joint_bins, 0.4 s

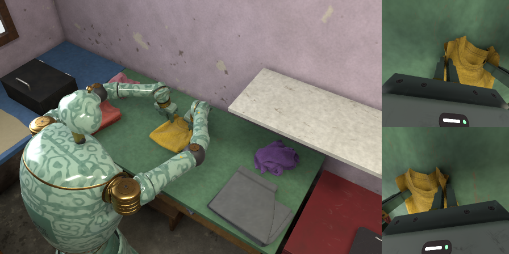R joints 99 13 -89 53 -107 82 5, 686 -61 20, 11 32 -94, 16 -94 -30, 8. L joints 100 15 -89 64 -122 90 29, 666 67 24, 16 -13 -98, 10 -98 15, 7. Torso joints 194. Base. Camera -245 -833 1296, 53 45 -72, 64 -77 0

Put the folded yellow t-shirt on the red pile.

130 133 127 141 123 125 138 17 130 131 128 136 125 127 134 17 128 128 128 128
